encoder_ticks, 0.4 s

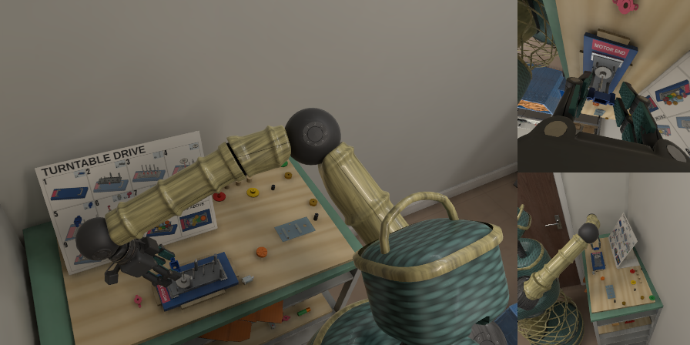R joints 125 -17 70 88 -54 -99 0, 506 287 124, 4 -55 -83, 100 2 3, 48. Torso joints 483. Camera -80 359 1059, 63 -32 -71, -37 -92 8
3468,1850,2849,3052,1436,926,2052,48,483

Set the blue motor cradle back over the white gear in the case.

3415,1827,2834,3039,1409,917,2056,43,483
